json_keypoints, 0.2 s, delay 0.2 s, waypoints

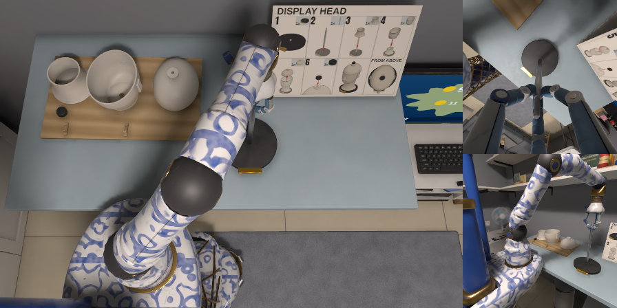R 436 -262 283, -2 0 -100, 31 -95 -1, 10, tips 0 -16 146, 9 6 145, -13 3 146. Base. Camera -27 -206 1213, 33 0 -94, 1 -100 0
{"arm": {"points": [438.0, -261.6, 402.6, 430.8, -247.3, 282.7, 440.2, -276.2, 282.5], "thumb": [0.0, -16.0, 146.2], "index": [8.9, 5.9, 145.4], "middle": [-12.5, 3.1, 146.0]}, "base": [0.0, 0.0, 0.000]}

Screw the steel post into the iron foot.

{"arm": {"points": [439.9, -264.2, 407.5, 437.8, -254.9, 287.4, 436.9, -274.9, 287.5], "thumb": [-1.0, 3.7, 135.8], "index": [-1.1, -0.1, 139.4], "middle": [0.8, -6.6, 137.8]}, "base": [0.5, -0.2, -0.001]}
